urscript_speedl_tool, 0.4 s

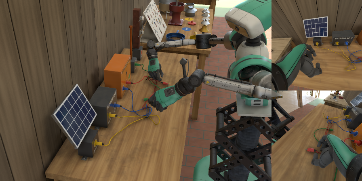R 166 952 1644, 42 90 -10, -23 0 -97, 15, tips 17 26 106, 17 68 108, 6 43 75, -10 40 66, -22 39 60. L 107 730 1048, -8 91 42, 98 -1 20, 15, tips 17 -26 107, 17 -68 107, 6 -43 74, -10 -40 66, -21 -39 60. Base. Camera 1807, 0 53 85, 100 0 0

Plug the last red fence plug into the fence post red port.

speedl(in_tool([0.012, 0.015, 0.075, 0.21, 0.00, -0.40]), a=5) # right
rq_move(215) # right
set_thumb([0.000, 0.000, 0.000]) # right
set_index([0.000, 0.000, 0.000]) # right
set_middle([0.000, 0.000, 0.000]) # right
set_ring([0.000, 0.000, 0.000]) # right
set_little([0.000, 0.000, 0.000]) # right
speedl(in_tool([0.000, 0.000, 0.000, 0.00, 0.00, 0.00]), a=5) # left
rq_move(216) # left
set_thumb([0.000, 0.000, 0.000]) # left
set_index([0.000, 0.000, 0.000]) # left
set_middle([0.000, 0.000, 0.000]) # left
set_ring([0.000, 0.000, 0.000]) # left
set_little([0.000, 0.000, 0.000]) # left
set_base([0.000, 0.000, 0.000])
